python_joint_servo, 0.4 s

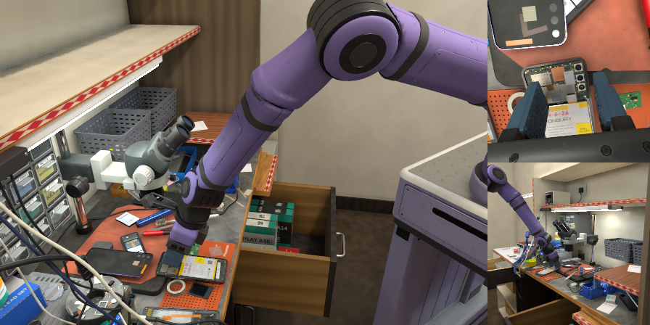R joints 16 66 -24 90 -97 -16 -63, 850 -477 50, 32 -26 -91, -62 -79 0, 50. Camera 1083 171 646, -48 -73 -48, -83 55 -1
arm.servo_j([0.282, 1.144, -0.426, 1.566, -1.693, -0.271, -1.107])
arm.gripper.move(0.050)

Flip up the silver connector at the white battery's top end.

arm.servo_j([0.262, 1.160, -0.466, 1.549, -1.754, -0.322, -1.019])
arm.gripper.move(0.020)
